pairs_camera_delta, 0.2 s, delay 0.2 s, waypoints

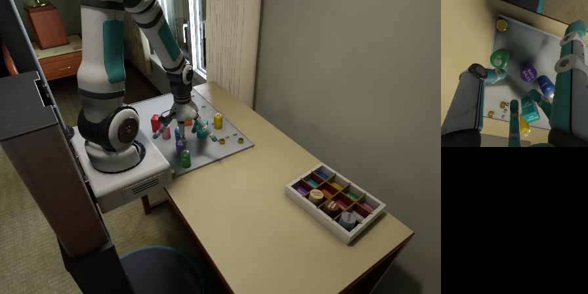R -129 -47 1119, 1 77 64, 10 -63 77, 59, tips 0 -38 146, 110 -35 132, 22 30 147, -22 30 146, -112 -36 129. Base. Camera 799, 0 -77 -64

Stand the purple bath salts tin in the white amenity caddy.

position x=-28 y=-4 z=+20 rotation rx=+0.4 ry=-4.1 rz=-2.8 grip=+1 thumb thumb_x=+0 thumb_y=+0 thumb_z=+0 index index_x=+3 index_y=-1 index_z=-3 middle middle_x=-1 middle_y=-1 middle_z=+0 ring ring_x=+0 ring_y=-1 ring_z=+0 little little_x=+0 little_y=+0 little_z=+0 | base forward=+0 left=+0 turn_left=+0.0
